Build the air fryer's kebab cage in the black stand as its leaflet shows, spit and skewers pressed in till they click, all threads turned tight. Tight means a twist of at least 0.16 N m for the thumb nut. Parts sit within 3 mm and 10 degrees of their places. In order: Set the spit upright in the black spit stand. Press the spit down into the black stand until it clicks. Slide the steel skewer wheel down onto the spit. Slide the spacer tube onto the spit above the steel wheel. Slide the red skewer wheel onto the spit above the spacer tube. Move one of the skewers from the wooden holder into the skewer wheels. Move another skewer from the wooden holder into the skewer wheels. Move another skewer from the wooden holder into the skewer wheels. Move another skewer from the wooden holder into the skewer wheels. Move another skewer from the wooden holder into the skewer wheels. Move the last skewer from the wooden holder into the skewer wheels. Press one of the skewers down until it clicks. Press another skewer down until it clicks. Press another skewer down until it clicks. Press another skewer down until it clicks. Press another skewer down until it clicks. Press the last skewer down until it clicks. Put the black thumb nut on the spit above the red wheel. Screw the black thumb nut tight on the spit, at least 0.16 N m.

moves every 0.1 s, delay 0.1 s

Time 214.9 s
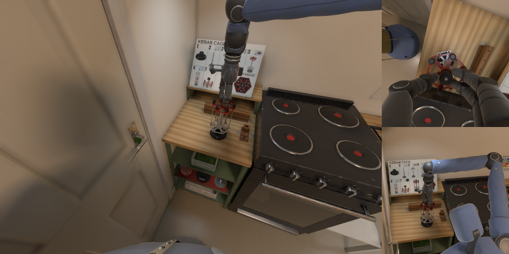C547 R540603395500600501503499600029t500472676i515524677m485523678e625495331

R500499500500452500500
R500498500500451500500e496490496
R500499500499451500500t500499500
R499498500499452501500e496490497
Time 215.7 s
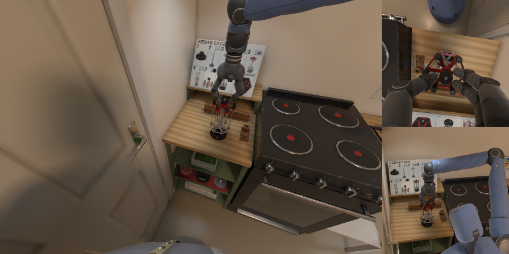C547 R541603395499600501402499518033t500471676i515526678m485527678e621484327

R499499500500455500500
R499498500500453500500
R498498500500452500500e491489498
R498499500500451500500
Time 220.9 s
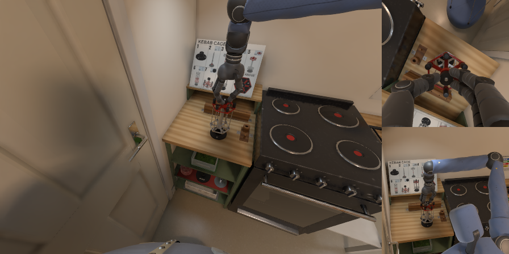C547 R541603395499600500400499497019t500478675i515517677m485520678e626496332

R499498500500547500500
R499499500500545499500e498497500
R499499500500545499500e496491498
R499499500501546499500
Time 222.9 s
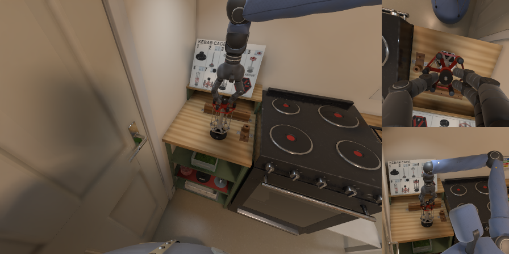C547 R541603395499600500401499510031t500473676i515526677m485527678e624492330

R499498500500450500500e493489497
R498498500500450500500
R498499499500451500500
R498499499500450500500i500501500e492489497
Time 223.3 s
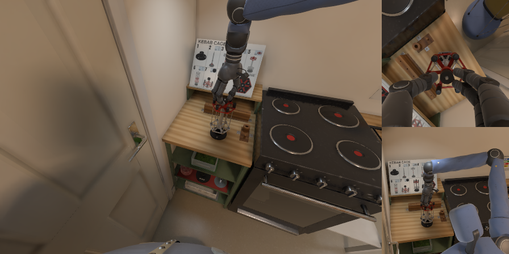C547 R541603396499600500420499440033t500472677i515526678m485527678e622486328

R498498500500450500500
R498498500500450500500e490487497
R498498499500450501500
R498499498500450501500e490487496
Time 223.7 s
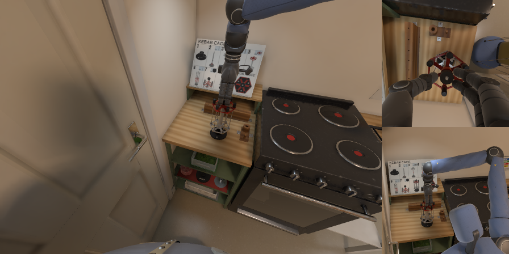C547 R541603396500600500481500402033t500472677i515527678m485527678e618481327

R499499499500450500500
R498498499500450500500
R498498499500450500500
R498498499500450500500e488487496
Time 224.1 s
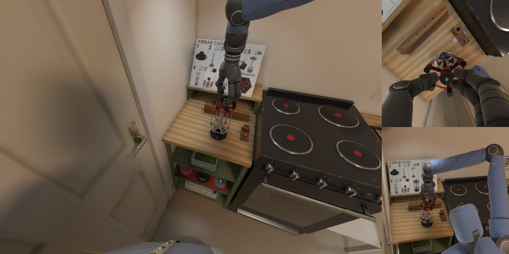C547 R540603396500600499553499415033t500472677i515527678m485527678e613475325

R498499498500450501500
R498498498500450501500e488486494
R499499498500450500500
R499498498500450500500
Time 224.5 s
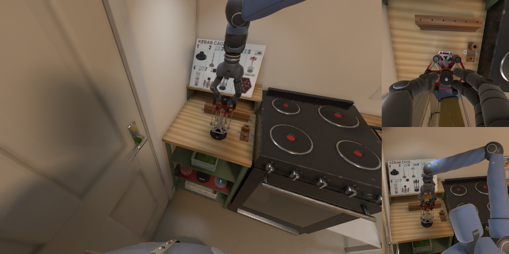C547 R540603395500600499596500473033t500472677i515527678m485527678e608468322

R499499498500450500500
R500498499500449500500e485487494
R500498499500448501500t500505500i500495500m500495500
R499498498500447501500e483486494
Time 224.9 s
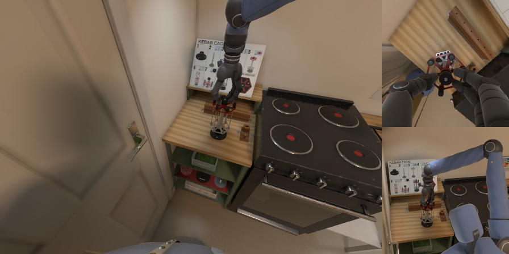C547 R540603395501600500589499546033t500472677i515527678m485527678e601462319

R499499498500456500500t500506500i500495500m500495500
R499498499500475500500t500500499i500495500m500495500
Ri500495500m500499500
R500499500i500495500
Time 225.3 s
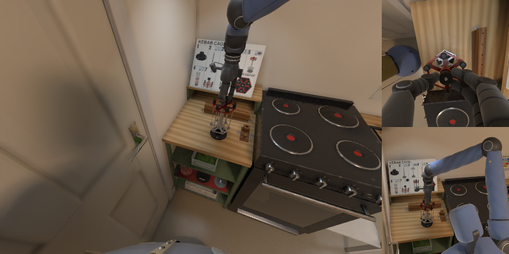C547 R540603395500600500547500588024t500476677i515522678m485522678e596457316

Ri500495500m500501500
Rt500502499i500499499m500498499
R498499499500502499500t500510497i500493497m500492497
R498499498500517499500t500518494i500488495m500486495e512513507
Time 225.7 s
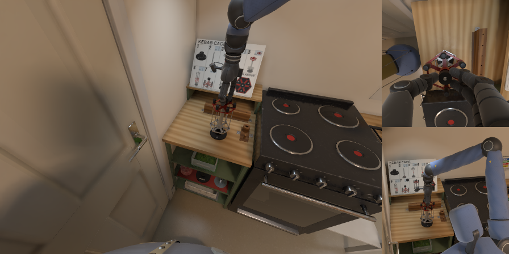C547 R540603395500600500547500588024t500474676i515518678m485521678e596457316

R497499498500537500500t500520493i500485494m500485495
R498498499500548500500t500513495i500488495m500488496
R498498500500551500500t500515494i500486495m500487496
R497498500501551499500t500518493i500484494m500485495e513516510
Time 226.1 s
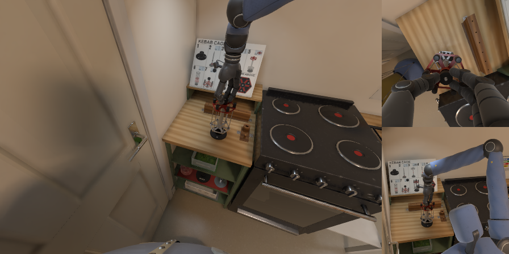C547 R540603395500600500581500559019t500477676i515518678m485519677e602462319

R497499500501551499500
R497498501500551500500
R498498501500550500500m500484494e513517508
R498499501500551500500
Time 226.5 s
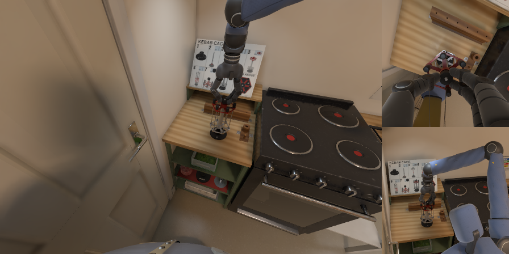C547 R540603395500600500599500488019t500478676i515518678m485520678e608469322

R498499501501551499500
R498498501501550500500e511516507
R498499501500550500500
R499499501500551500500
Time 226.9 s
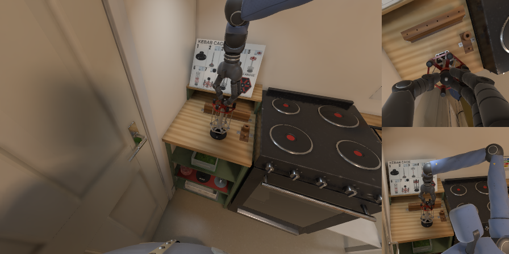C547 R540603396500600499565500424018t500478676i515518678m485520678e613475325

R499499501501551499500e511517506
R499499501501551499500
R499499501501551500500e510515505
R499499501500550500500
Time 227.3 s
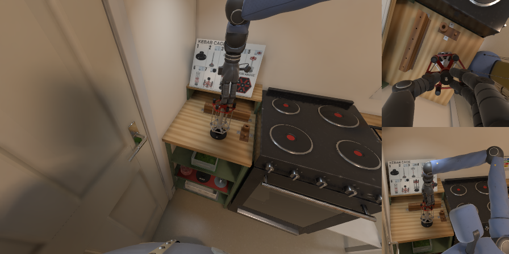C547 R541603396500600499494499400018t500478676i515518678m485520678e618482327

R500499500500550500500
R499499500501550499500e509515504
R499499500501549499500
R499499500501549499500e506512504
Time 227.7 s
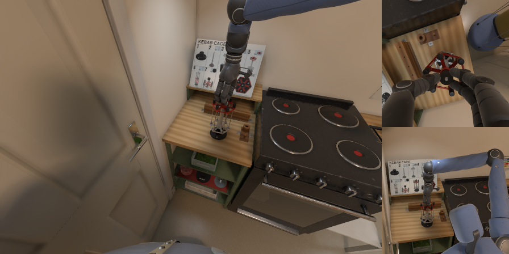C547 R541603396499600500428499430018t500478676i515518678m485520678e622488329

R499499500500548499500
R499499499500548500500
R499499499501549500500e507512503
R499499499501549499500
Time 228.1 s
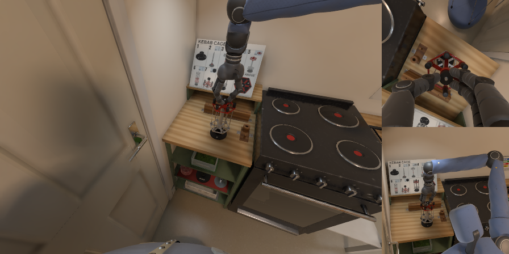C547 R541603395499600500400499495018t500478676i515518678m485519677e625493330

R499499499500549499500
R498499499500545499500e503511504
R499499499500529499500
Ri500488495m500483494
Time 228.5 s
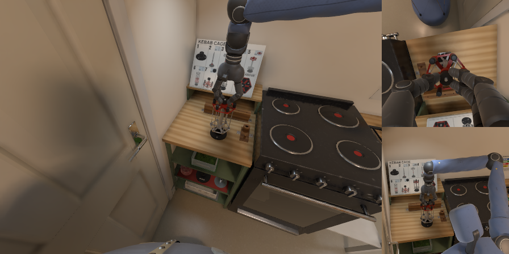C547 R541603395499600500420499560018t500477676i515515677m485520678e627497332

R501499502500503500500
hold
Rt500514495i500493497m500486496
Rt500505499i500497499m500495499
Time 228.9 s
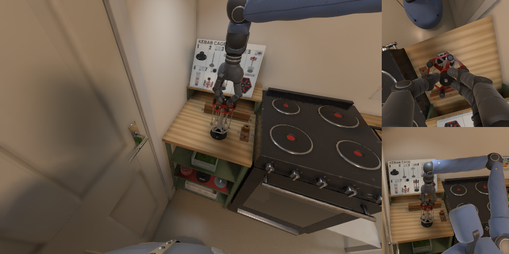C547 R541603395499600500426500568018t500477676i515514677m485521678e627498332

Rt500499500i500501500m500501500
Rt500498500i500502500m500502500
Rt500497500i500504500m500503500
Rt500496500i500505500m500504500
Rt500494500i500514501m500506500
R501498502t500497500i500517501m500504500
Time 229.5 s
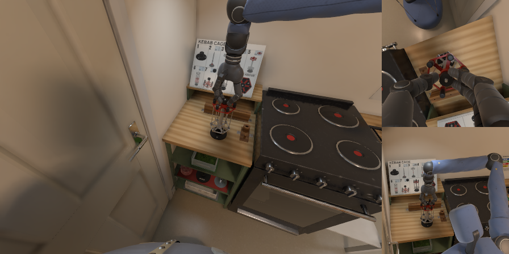C547 R541603395500600500426500568025t500473676i515515677m485525678e627498332

Ri500517501m500502500
Ri500506500
Ri500499500
Ri500497500
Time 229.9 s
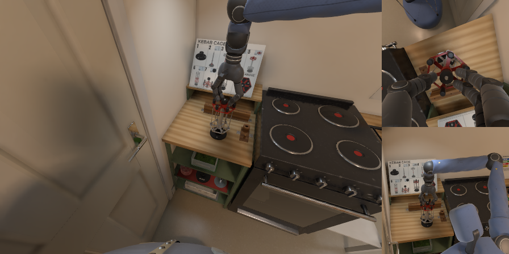C547 R541603395500600500427500568038t500470676i515532678m485529678e627498331

R498496498i500497500
R499487499e495481492
R499476497502500500500t500495500i500504500m500505500e491462483
R499469486507500500500t500493500i500507500m500507500e501454469
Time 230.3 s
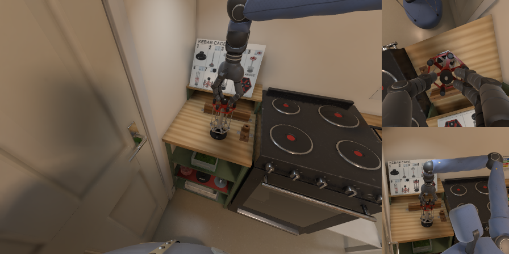C547 R541601395499600500427500568037t500470676i515529678m485529678e626494330

R500469474513500501500e518463461
R502473468516500502500i500503500e530478461
R503476467517500502500
R502479469516500502500
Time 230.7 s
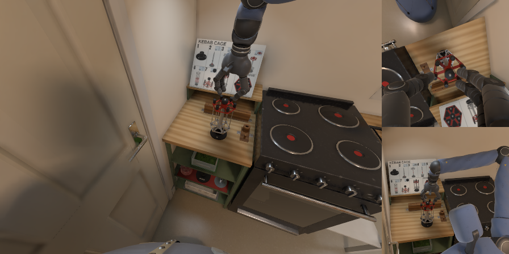C547 R542589387498599517427488567050t500464676i515535678m485535678e632478315

R500480470516500501500
R499483475513500501500
R499486481509500501500e513495480
R499493490504500500500
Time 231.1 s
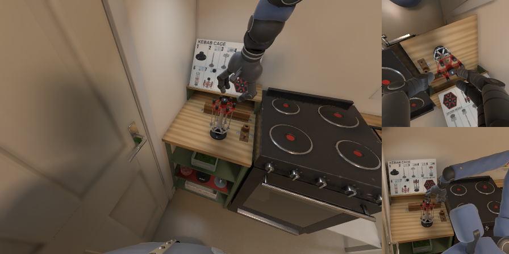C547 R542581375496592539427471562050t500463676i515535678m485536678e641475303

R499497496501500500500
R499499500500500500500
hold
hold
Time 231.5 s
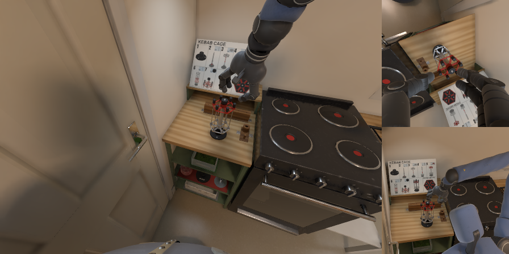C547 R543579373496590543427468561050t500463676i515535678m485536678e643473300

R498499498
hold
hold
hold
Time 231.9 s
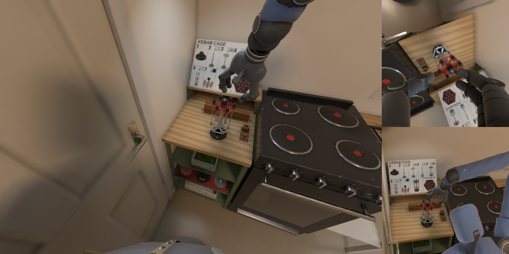C547 R543579373496590543427468561050t500463676i515535678m485536678e643473300

hold
hold
hold
hold
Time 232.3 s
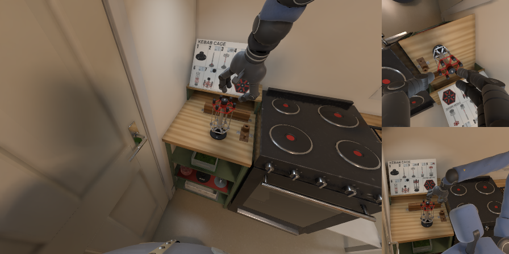C547 R543579373496590543427468561050t500463676i515535678m485536678e643473300

hold
hold
hold
hold
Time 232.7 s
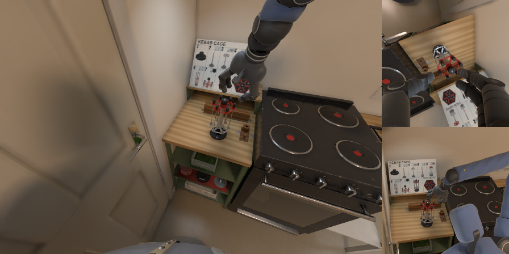C547 R543579373496590543427468561050t500463676i515535678m485536678e643473300

done
